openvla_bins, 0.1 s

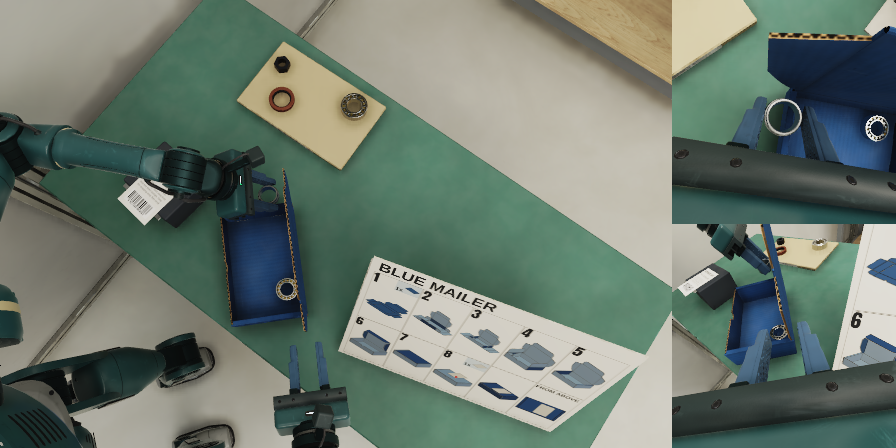R -48 210 872, -12 -79 60, 99 -13 3, 30. L -125 -55 998, 53 13 84, 11 97 -22, 39. Base. Camera 1058, 0 -22 -98

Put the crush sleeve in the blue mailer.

128 128 128 128 128 128 71 130 138 124 129 128 132 60 128 128 128
